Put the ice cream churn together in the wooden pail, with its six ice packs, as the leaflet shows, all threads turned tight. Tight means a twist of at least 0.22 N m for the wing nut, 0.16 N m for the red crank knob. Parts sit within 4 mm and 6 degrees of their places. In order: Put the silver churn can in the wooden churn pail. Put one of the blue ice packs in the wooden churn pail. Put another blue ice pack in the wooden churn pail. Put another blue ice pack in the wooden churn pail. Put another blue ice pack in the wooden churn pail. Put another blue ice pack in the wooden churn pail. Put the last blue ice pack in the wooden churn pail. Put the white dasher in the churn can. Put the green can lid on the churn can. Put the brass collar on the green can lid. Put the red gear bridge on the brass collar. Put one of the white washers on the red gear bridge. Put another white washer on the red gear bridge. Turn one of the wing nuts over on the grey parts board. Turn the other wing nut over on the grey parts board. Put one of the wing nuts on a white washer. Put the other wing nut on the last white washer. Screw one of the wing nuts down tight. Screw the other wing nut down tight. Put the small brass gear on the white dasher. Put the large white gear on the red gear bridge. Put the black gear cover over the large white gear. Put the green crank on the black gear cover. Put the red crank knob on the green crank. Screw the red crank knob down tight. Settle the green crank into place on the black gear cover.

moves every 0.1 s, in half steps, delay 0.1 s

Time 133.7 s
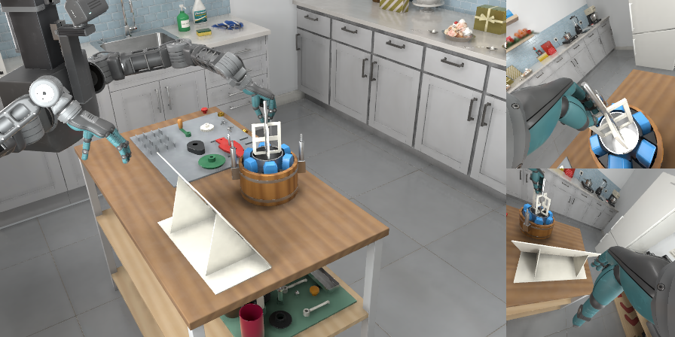C531 R388657544500600501600500494096t515488623i521606624m504606625r487607622e290654523 L497686649505599488401504489000t517461625i526446626m508446625r489457556e419648728

hold
hold
hold
L500518500
L500540500
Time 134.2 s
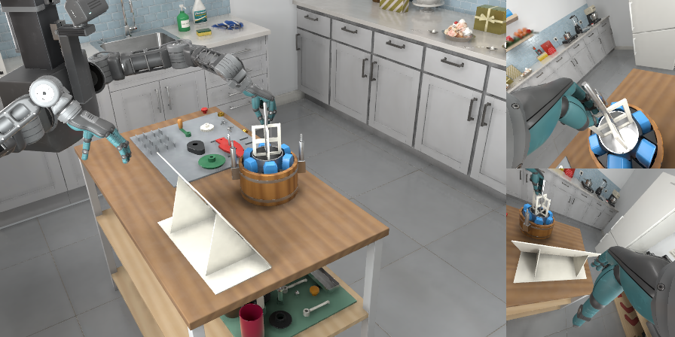C531 R388657545500600501600500494096t515488623i521606624m504606625r487607622e290654523 L497687649505599488401504489000t517461625i526446626m508446625r489457556e419649729

L500560500
L502568499502500501500
L501568498507500502500e502522487
L501562496511500503500e502516477
L501558498514500504500e502516470
